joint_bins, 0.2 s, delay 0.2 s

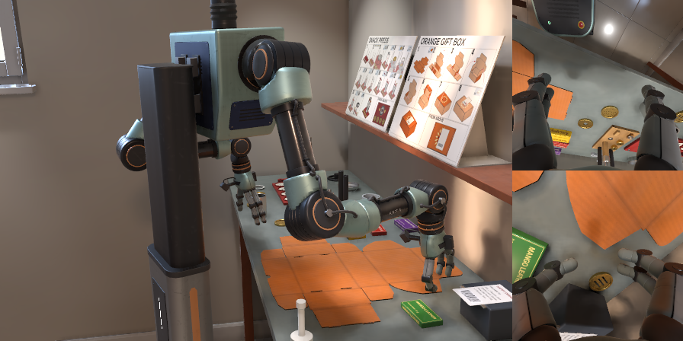R joints -7 23 100 22 -79 -21, 433 -355 37, 22 0 -98, 89 42 20, 53, tips 0 -36 133, 12 34 135, -12 34 135. L joints -44 6 137 4 -85 -85, 218 250 81, 14 0 -99, 0 100 0, 126, tips 0 75 145, 12 -74 147, -12 -74 147. Torso joints 889. Base. Camera -491 -1217 645, 44 86 -25, 89 -46 -4

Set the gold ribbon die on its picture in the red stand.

152 130 96 132 116 148 109 128 128 128 128 128 128 128 128 128 128 131 128 130 129 130 255 128 128 128 128 128 128 128 128 128 128 128 128 128
